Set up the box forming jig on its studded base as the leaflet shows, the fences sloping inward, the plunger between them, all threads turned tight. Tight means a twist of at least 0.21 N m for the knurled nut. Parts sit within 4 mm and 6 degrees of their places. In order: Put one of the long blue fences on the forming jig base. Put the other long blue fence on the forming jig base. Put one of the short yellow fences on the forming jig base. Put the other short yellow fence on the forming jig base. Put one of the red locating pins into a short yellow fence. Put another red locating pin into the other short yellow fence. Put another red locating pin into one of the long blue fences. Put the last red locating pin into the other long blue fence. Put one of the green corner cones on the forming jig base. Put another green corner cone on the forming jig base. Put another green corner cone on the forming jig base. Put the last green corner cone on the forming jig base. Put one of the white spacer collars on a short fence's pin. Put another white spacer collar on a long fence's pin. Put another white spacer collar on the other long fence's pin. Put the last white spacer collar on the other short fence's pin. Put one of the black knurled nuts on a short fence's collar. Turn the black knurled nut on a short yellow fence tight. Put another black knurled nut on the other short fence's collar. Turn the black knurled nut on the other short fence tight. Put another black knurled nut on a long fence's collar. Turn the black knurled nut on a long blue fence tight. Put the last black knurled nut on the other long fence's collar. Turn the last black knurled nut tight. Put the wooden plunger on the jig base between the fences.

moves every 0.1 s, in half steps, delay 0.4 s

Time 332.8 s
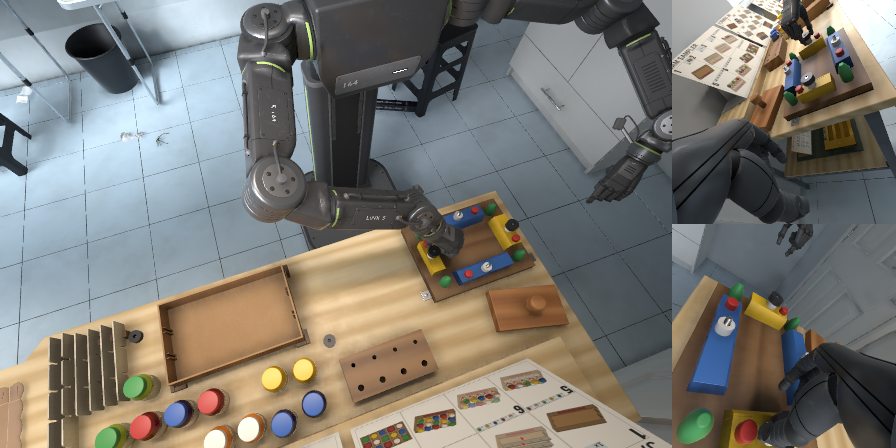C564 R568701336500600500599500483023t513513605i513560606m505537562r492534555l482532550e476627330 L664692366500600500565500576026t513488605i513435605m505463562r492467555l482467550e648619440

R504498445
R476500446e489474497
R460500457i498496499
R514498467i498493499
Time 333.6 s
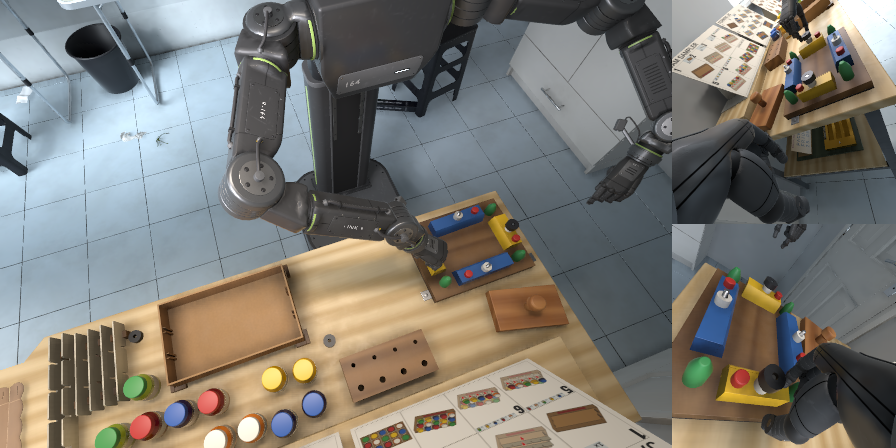C564 R556702327500600500599500483019t513518604i512563606m505537562r492534555l482532550e467623329 L664693365500600500565500576026t513488605i513435605m505463562r492467555l482467550e648619440

R491498554e494514502
R522498552t506500500e521512503
R534498545t509504500
R482498536t510509500
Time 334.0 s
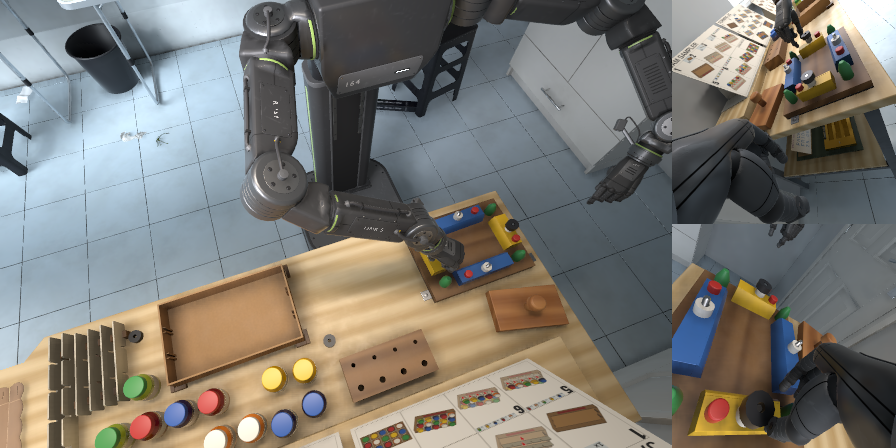C564 R565702327500600500599500483018t508518604i513560605m505537562r492534555l482532550e476623329 L665693365500600500565500576026t513488605i513435605m505463562r492467555l482467550e648619440

R420500527t505511499
R426500503t500503500
R476498477t497500500
R508498459
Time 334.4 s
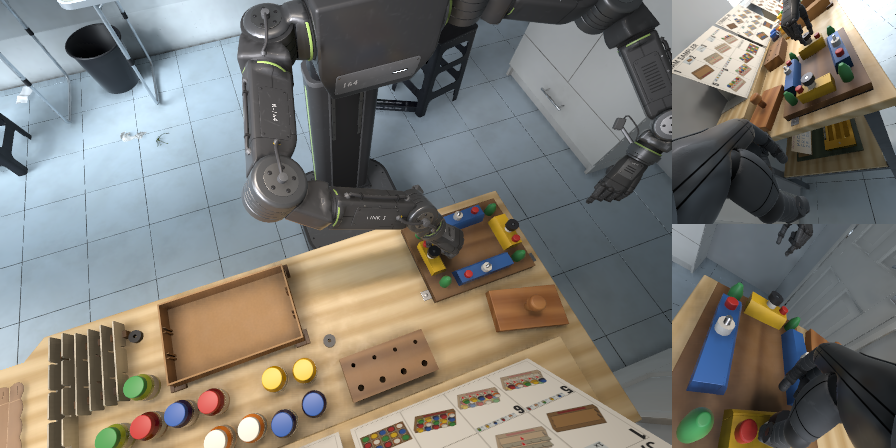C564 R568702336500600500599500483023t513513605i513560605m505537562r492534555l482532550e477626330 L664692366500600500565500576026t513488605i513435605m505463562r492467555l482467550e648619440

R504498445t498499500e517474495
R474500447i498500500e491472496
R460500457i498495499
R514498467i499493499
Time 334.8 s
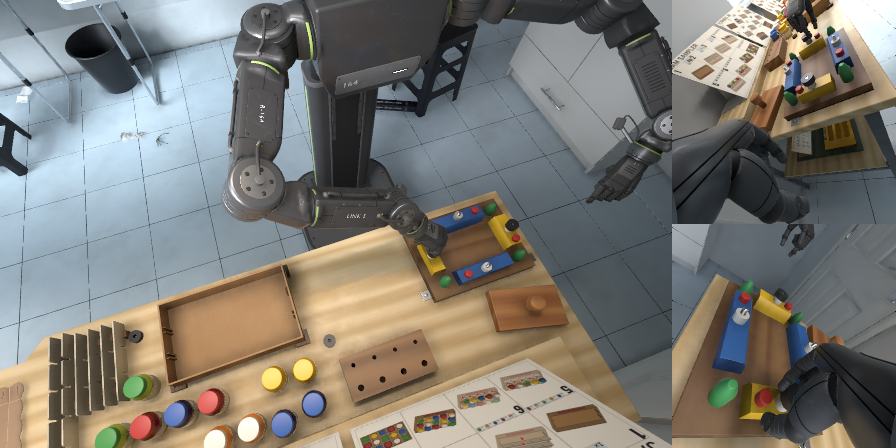C564 R559702336501600500599499484017t514519604i515560605m505537562r492534555l482532550e468626330 L664692366500600500565500576026t513488605i513435605m505463562r492467555l482467550e648619440

R579498477
R573496502i500499500
R522498527
R487498545
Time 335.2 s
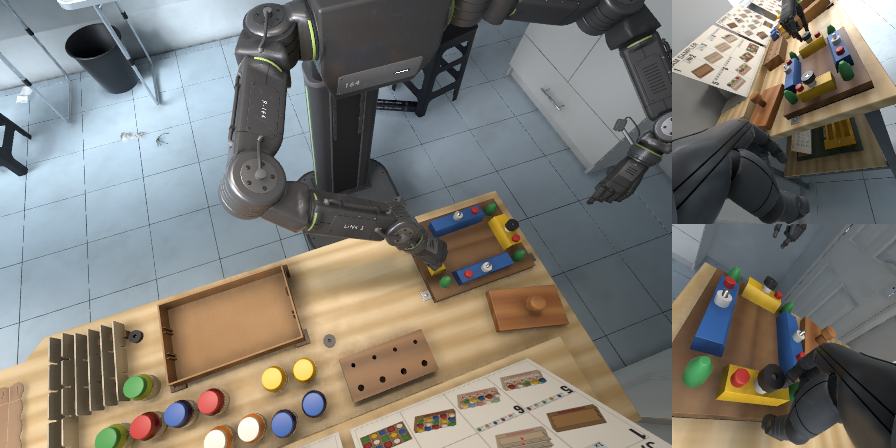C564 R556702327500600500599500483019t513518604i512563605m505537562r492534555l482532550e467622329 L664693365500600500565500576026t513488605i513435605m505463562r492467555l482467550e648619440

R491498554
R522498552t506500501
R535498547t509503500
R483500538t509509500e484506500
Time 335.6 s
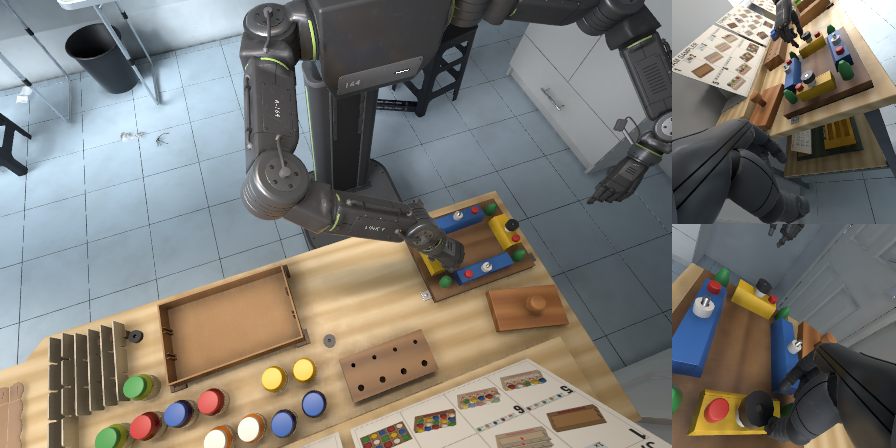C564 R565702327500600500599500483017t508519604i512560605m505537562r492534555l482532550e476622329 L665693365500600500565500576026t513488605i513435605m505463562r492467555l482467550e648619440

R420500525t505511499
R426498501t500504500
R476498477t498500500
R508498459
